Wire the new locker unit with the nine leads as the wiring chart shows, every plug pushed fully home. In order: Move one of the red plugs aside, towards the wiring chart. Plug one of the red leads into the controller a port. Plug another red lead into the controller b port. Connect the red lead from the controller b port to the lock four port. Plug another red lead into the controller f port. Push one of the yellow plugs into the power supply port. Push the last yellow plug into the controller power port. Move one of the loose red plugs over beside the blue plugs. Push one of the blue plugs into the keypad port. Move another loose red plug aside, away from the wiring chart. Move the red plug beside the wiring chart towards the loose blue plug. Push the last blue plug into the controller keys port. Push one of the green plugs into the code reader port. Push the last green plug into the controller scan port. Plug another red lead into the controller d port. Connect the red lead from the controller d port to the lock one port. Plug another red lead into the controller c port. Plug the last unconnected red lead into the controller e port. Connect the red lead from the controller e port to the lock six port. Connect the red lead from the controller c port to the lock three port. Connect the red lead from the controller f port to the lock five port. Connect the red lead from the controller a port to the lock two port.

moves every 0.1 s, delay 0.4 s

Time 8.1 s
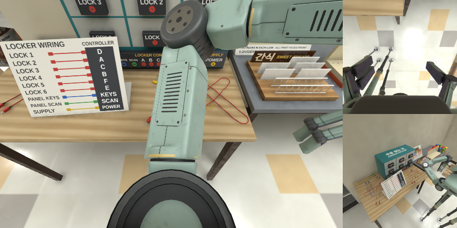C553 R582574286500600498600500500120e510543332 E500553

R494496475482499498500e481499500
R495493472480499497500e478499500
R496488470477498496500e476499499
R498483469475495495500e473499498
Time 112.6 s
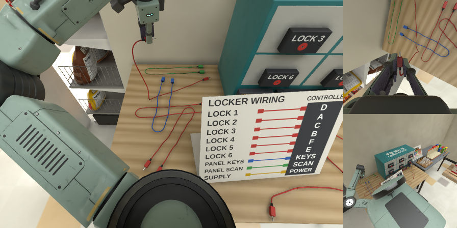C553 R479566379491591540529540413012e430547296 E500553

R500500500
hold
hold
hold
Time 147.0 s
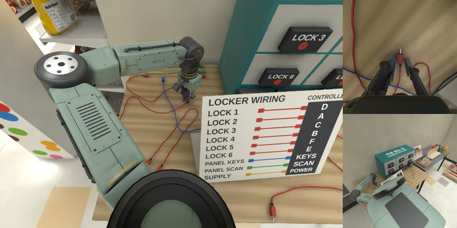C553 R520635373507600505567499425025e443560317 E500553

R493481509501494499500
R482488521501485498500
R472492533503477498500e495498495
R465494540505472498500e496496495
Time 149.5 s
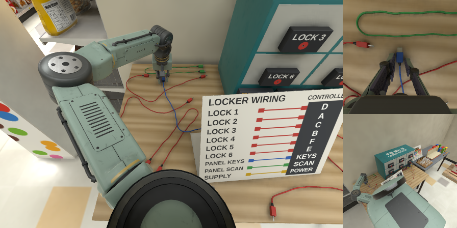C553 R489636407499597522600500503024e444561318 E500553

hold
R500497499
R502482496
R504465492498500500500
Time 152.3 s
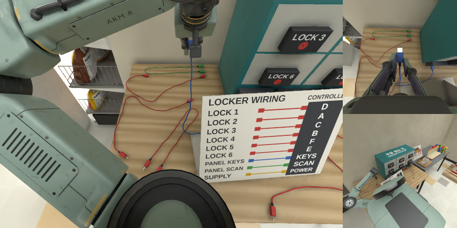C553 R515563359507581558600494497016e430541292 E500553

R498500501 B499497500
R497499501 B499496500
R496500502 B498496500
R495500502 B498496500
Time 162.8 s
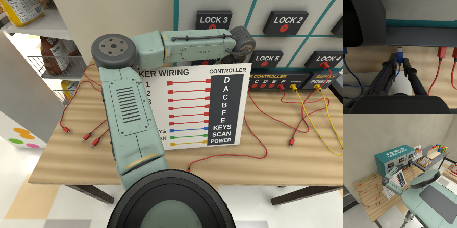C553 R551625377499598521600501502016e468558331 E500553

hold
R500501504
R500501508
R500502511
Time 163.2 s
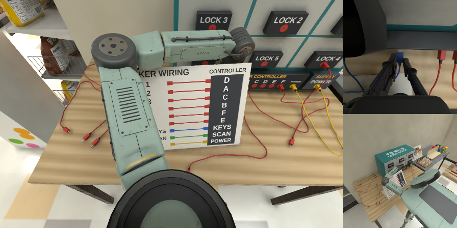C553 R551625378499597523600501502016e468558331 E500553

R500503512501500500500
R500504511505500499500
R500504507506500499500
R500501503502500500500
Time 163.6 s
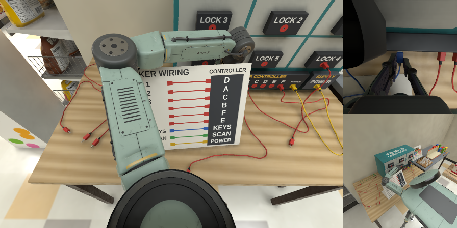C553 R551625379499597523600501502016e468558331 E500553

R500499501498500500500
R500498500498500500500
hold
hold
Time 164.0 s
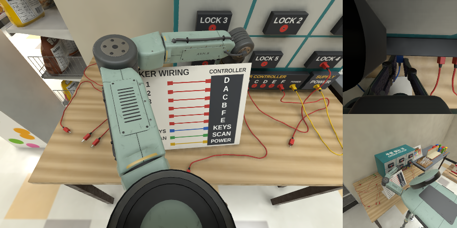C553 R551626381499597526600501502016e468559332 E500553

R500499500500500500512
hold
hold
hold
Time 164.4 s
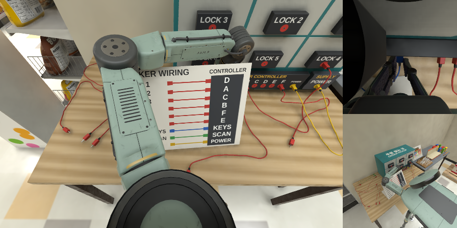C553 R551625381499597523600501502016e469559331 E500553

hold
hold
R500496499
R500488496
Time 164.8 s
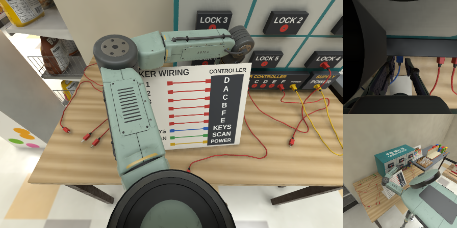C553 R551625381499597523600501502028e469559332 E500553

R496486494499500500500
R489491495498500500500e492492495
R485495496497503500500
R483497495496508500500
R481497493495514500512
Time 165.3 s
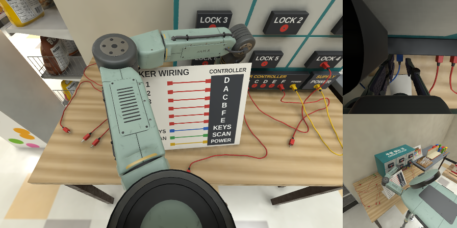C553 R551622380499597523600501502028e468558331 E500553

R478498492494519501500
R475497492494522501500
R473497492494522501500e479503488
R472496493495522501500e481501488
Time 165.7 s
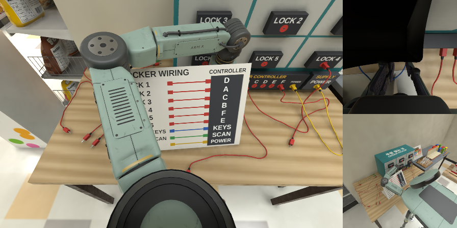C553 R545620378500598519600501496028e463557329 E500553

R471494493496524502500e481502488
R469493494496525502500e481502487
R465493495497526502500e480502485
R459491496498527501500e476504481
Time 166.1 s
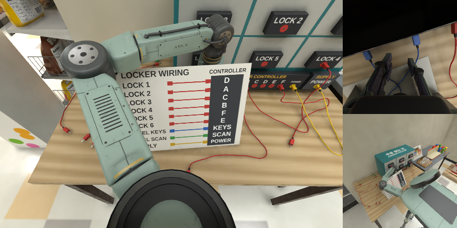C553 R535618374504599511594500466040e454559324 E500553

R452489498500527500500e472505476
R447488501501525499500e470506472
R449488504502520497500e474507473
R457491506502515497500e480505477
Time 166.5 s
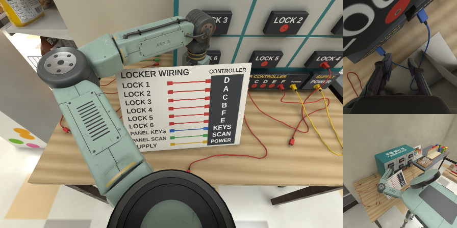C553 R520615371504600504575500434040e444559317 E500553

R471494507501510497500
R483496506
R494498503500502500500
R499500501
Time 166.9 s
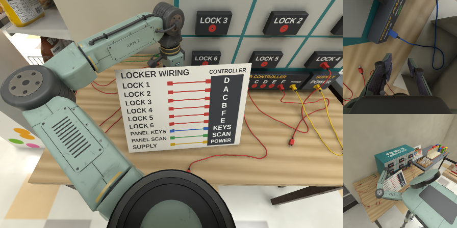C553 R499610372507600504547500411040e432562306 E500553

hold
hold
R500500500 B502502500
B507507500
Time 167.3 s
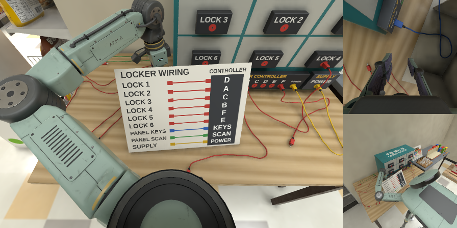C553 R490608374511599504538499407040e429564302 E500553

B515514500
B524522500
B531528499
B536533499
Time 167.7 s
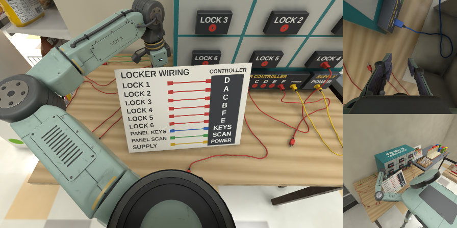C553 R490608374510599504537500407040e429564302 E500553

B539537499
B541539500
B542540499
B540537499
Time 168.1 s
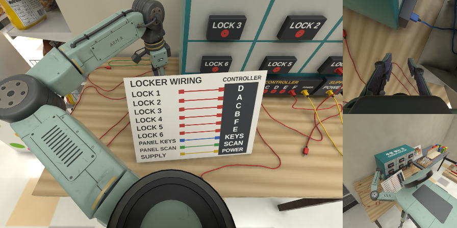C553 R490608374510599504538500407040e428564302 E500553

B537534499
B532530500
B526525500
B520518500
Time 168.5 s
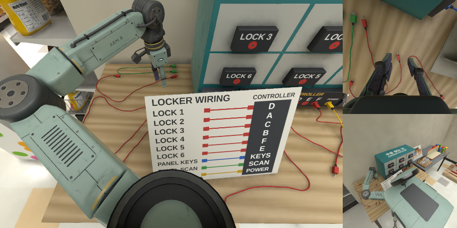C553 R490608374510599504538500407040e431563299 E500553

B512511500
hold
hold
hold
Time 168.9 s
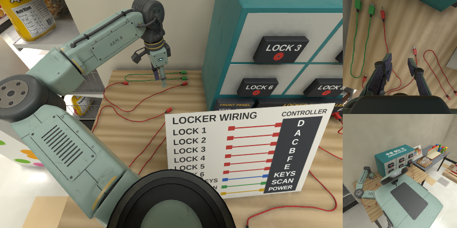C553 R490608374510599504538500407040e430563301 E500553

hold
hold
hold
R499500507500503499500
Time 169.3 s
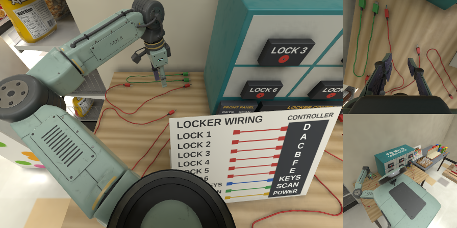C553 R490608374510599504538500407040e428564302 E500553

R500502516501506498500
R511508525501508497500
R524513532501509496500
R533516538502510496500e529511533
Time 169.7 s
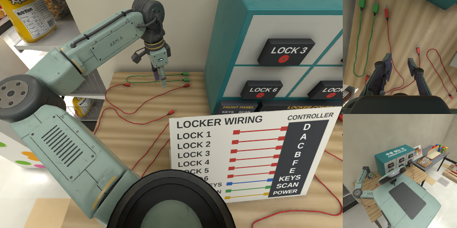C553 R490608374510599504537500407040e429564302 E500553

R536518542502510496500e535510535
R535517542502510496500e537510532
R534518540502510495500e538511529
R528517532501508496500
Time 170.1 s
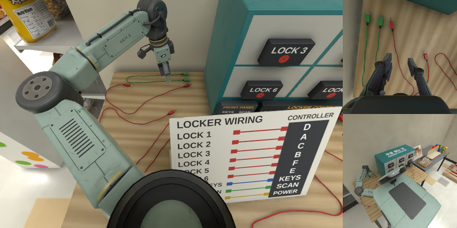C553 R497612386516599503525499403040e434568310 E500553

R521516524501506498500
R512517515502503499500
R506518507
R502511503501501500500
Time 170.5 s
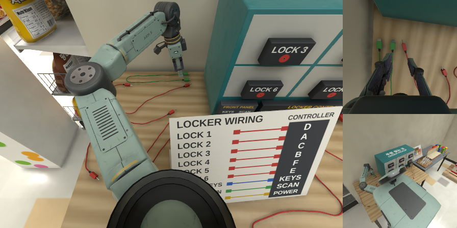C553 R511619403523597501510499401040e450571324 E500553

R501503501
hold
hold
R500510499500499500485
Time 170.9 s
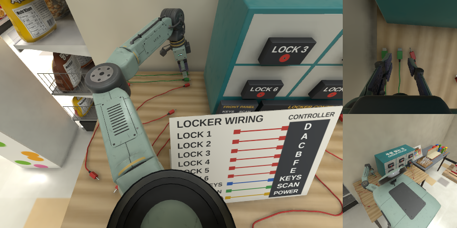C553 R516626409524597501506500400040e459576329 E500553

R500519499
R500522499
R500517500e499507499
R500509500e499502499
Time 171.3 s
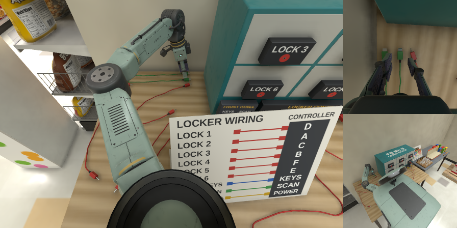C553 R516626409524597502505500400040e459576329 E500553

R500502500500500500475e500499500
hold
hold
hold
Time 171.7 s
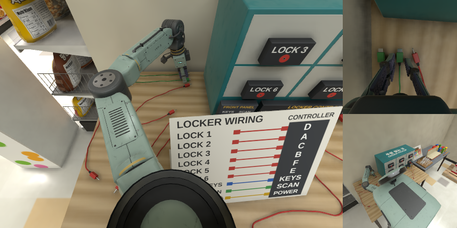C553 R516635409524597501506500400025e458581329 E500553

hold
hold
R499497500
R497481499500496501500
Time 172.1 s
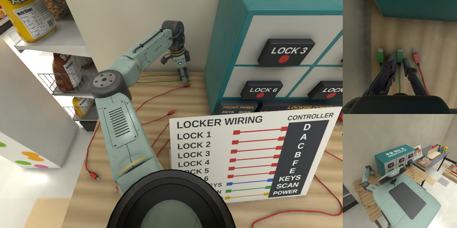C553 R516636409524597501506500400016e458581329 E500553

R494463496500490502500
R491449493500483503500e488470492
R488443492500477504500e488462490
R486441490499474504500
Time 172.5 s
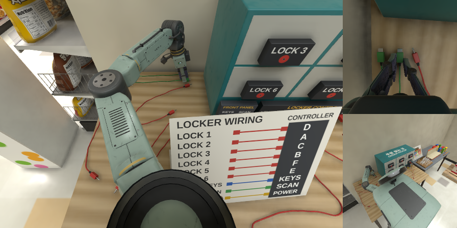C553 R516634409524597501507500400016e458581329 E500553

R486441490499474502500
R487440490501473499500e490465486
R489441489502473496500
R490440489505473494500
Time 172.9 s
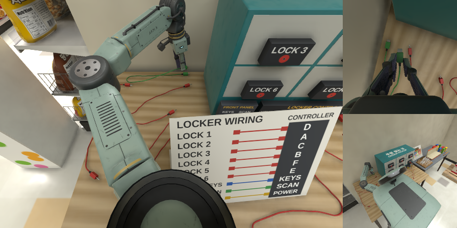C553 R511612406518598508534502406016e454568326 E500553

R491440489507474493500e485473478
R491440488509474492500e485471475
R492439488511474492500e487478478
R493441488512475493500e490485482
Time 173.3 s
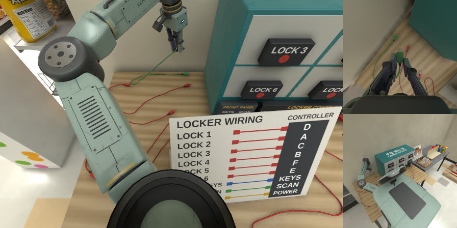C553 R506586401516597517569502428016e449554320 E500553

R494442489513475494500e493489486
R495442489515476495500e497486488
R496448490515478497500e501489494
R497460492512482498500
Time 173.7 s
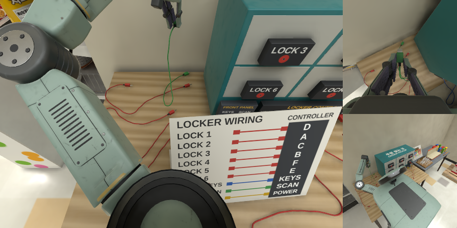C553 R503559396515591538592501460016e443543310 E500553

R499474496508489499500
R499486498504494500500
hold
hold
